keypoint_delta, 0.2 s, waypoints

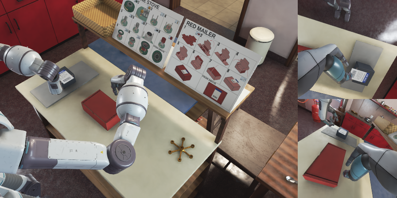R -176 1142 1007, -8 99 -6, -64 -1 77, 7, tips 21 38 153, 24 78 155, 9 54 93. L -537 1129 1099, -10 50 86, -6 -87 49, 14, tips 22 -34 152, 23 -81 154, 9 -55 92. Base. Camera 1302, 0 76 65, 100 0 0

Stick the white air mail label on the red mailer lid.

R499500500504500497498500503t500500500i500500500m500500500 L456518504548473511542484513t499502501i499498501m500500500 B500500500
